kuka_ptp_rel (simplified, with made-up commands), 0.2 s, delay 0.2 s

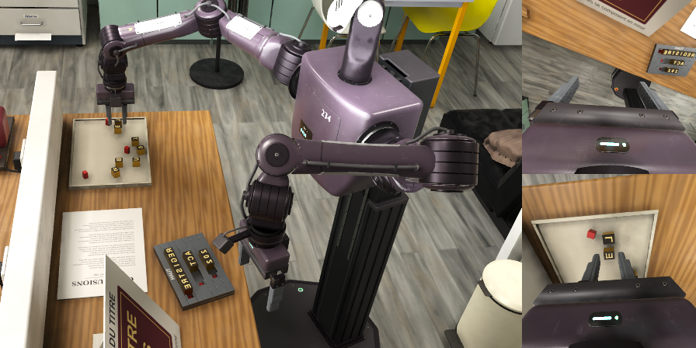R joints 103 70 -123 62 -74 13 8, 455 -594 875, 0 0 -100, -96 27 0, 33. L joints 157 45 -147 101 -82 40 127, 457 331 1127, 0 0 -100, 0 -100 0, 110. Torso joints 716. Base. Camera 881 973 2029, -41 -65 -64, -89 45 10

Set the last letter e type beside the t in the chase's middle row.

R: PTP_REL {A1 -1.49, A2 -0.24, A3 0.06, A4 -0.25, A5 1.41, A6 0.28, A7 0.35}
